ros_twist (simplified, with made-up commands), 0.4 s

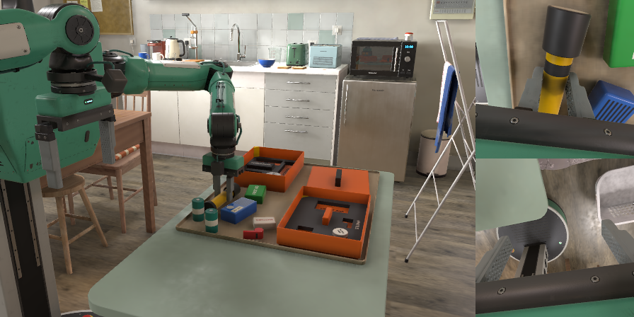R 431 -255 291, 0 0 -100, 0 -100 0, 110. L 430 281 30, 0 0 -100, 100 -5 0, 28. Base. Camera 895 -741 510, -36 88 -31, 93 38 0

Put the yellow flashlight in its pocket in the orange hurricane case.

right_twist: {linear: {x: 0.000, y: 0.000, z: 0.000}, angular: {x: 0.00, y: 0.00, z: 0.00}}
right_gripper: {position: 0.110}
left_twist: {linear: {x: 0.001, y: 0.003, z: 0.049}, angular: {x: 0.00, y: 0.00, z: -0.11}}
left_gripper: {position: 0.025}
cmd_vel: {linear: {x: 0.000, y: 0.000}, angular: {z: 0.000}}
